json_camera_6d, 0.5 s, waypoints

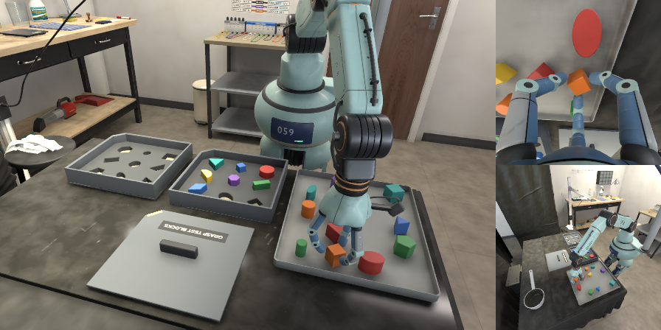R 178 169 669, -3 86 51, -63 37 -68, 39, tips 0 -28 147, 24 14 147, -24 13 146. Base. Camera 1280, 3 -86 -51
{"arm": {"position": [0.178, 0.169, 0.669], "rotation": [0.777, 0.341, -0.528, -0.628, 0.375, -0.682], "gripper": 0.039, "thumb": [0.000, -0.028, 0.147], "index": [0.024, 0.014, 0.147], "middle": [-0.024, 0.013, 0.146]}, "base": [0.000, 0.000, 0.000]}

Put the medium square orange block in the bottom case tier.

{"arm": {"position": [0.178, 0.170, 0.670], "rotation": [0.777, 0.341, -0.528, -0.628, 0.375, -0.682], "gripper": 0.029, "thumb": [0.000, -0.022, 0.147], "index": [0.020, 0.012, 0.147], "middle": [-0.020, 0.011, 0.146]}, "base": [0.000, 0.000, 0.000]}
